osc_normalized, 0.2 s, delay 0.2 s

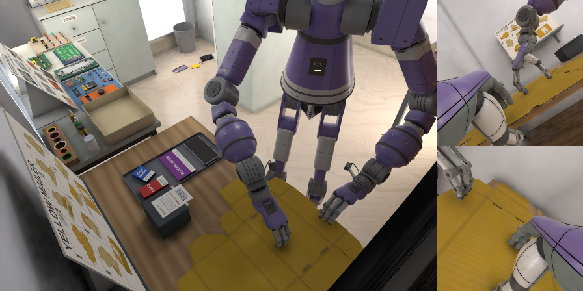R 532 -20 17, 0 1 -100, 61 79 1, 76, tips 15 1 124, 21 92 126, 4 91 125, -12 93 122. L 430 127 11, 60 -37 -71, -60 37 -71, 48, tips 15 -15 124, 21 -78 126, 4 -78 125, -12 -79 122. Base. Camera 1012 45 883, -64 -30 -71, -35 93 -8

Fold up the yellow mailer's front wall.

[0.000, 0.000, 0.000, 0.000, 0.000, 0.000, -0.59, 0.000, 0.000, 0.000, 0.000, 0.000, 0.000, 0.000, 0.000, 0.000, 0.000, 0.000, 0.000, 0.049, -0.037, 0.126, 0.078, 0.137, 0.000, 0.00, 0.000, 0.000, 0.000, 0.000, 0.000, 0.000, 0.000, 0.000, 0.000, 0.000, 0.000, 0.000, 0.000, 0.000, 0.000]
